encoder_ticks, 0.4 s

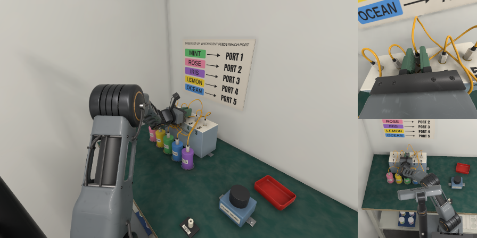R joints -45 32 98 62 -53 137, 584 341 185, 99 1 -10, 1 -100 0, 15. Torso joints 430. Base. Camera 94 -205 530, 55 69 -47, 78 -63 -2
1533,2411,3160,2754,1449,3608,15,430,0,0,2048

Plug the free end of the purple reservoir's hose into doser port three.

1534,2428,3163,2745,1445,3624,0,430,0,0,2048
